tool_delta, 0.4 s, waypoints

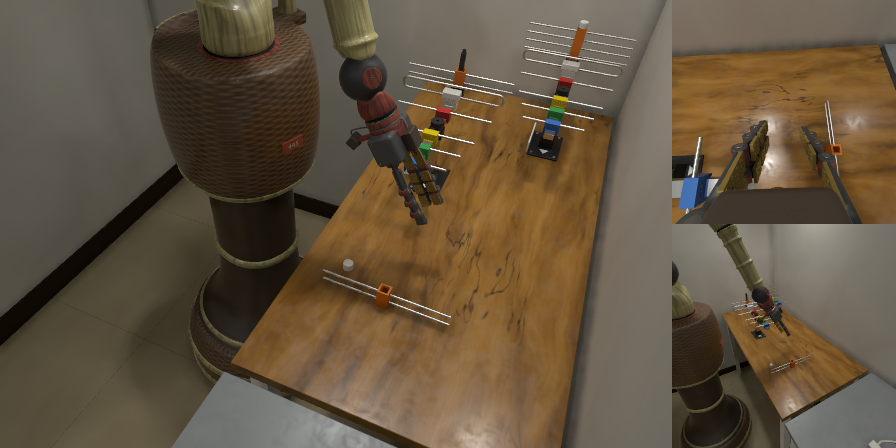R 172 679 784, 45 87 -20, -43 1 -90, 50. Base. Camera 851, 0 68 73, 100 0 0

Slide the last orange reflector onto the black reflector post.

R408627563498497502500 B500500500
